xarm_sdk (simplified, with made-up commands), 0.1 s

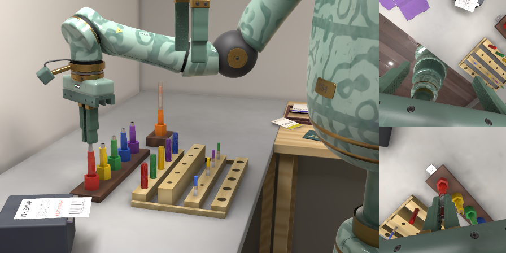R 492 -311 927, 0 0 -100, 56 -83 0, 7. L 346 -42 1139, 0 0 -100, 0 -100 0, 110. Base. Camera 506 709 1238, -20 -94 -28, -98 21 2
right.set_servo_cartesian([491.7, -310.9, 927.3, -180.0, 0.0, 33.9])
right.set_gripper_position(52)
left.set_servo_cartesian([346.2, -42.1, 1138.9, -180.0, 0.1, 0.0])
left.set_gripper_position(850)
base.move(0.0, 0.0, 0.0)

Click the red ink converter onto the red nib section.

right.set_servo_cartesian([490.9, -311.2, 916.2, -179.9, 0.0, 33.9])
right.set_gripper_position(0)
left.set_servo_cartesian([345.9, -42.2, 1138.9, -180.0, 0.0, 0.0])
base.move(-0.1, 0.0, 0.0)
